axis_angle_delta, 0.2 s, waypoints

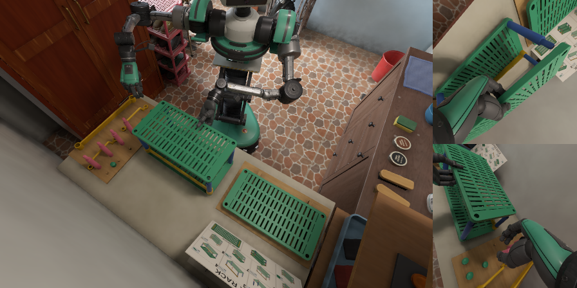R 484 -382 1067, 4 2 -100, 96 28 4, 22, tips 15 28 124, 24 65 125, 7 65 125, -10 40 66, -21 39 59. L 588 -77 1041, 90 -34 27, -30 -5 95, 0, tips 14 -40 123, 21 -54 124, 4 -53 124, -12 -50 121, -28 -51 109. Base. Camera 1047 100 1820, -45 -10 -89, -22 97 1

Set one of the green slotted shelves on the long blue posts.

right position: -0.1 0.0 0.0; thumb: 0.0 0.0 0.0; index: 0.0 0.0 0.0; middle: 0.0 0.0 0.0; ring: 0.0 0.0 0.0; little: -0.1 0.0 -0.1
left position: 0.0 0.1 -0.3; rotation: -0.54 -0.78 -0.32 0.8; thumb: 0.4 -4.4 -3.1; index: -0.1 2.1 -1.1; middle: 0.1 1.6 -0.9; ring: 0.1 0.4 -0.2; little: 0.0 0.1 0.0
base: 0.0 0.0 0.0
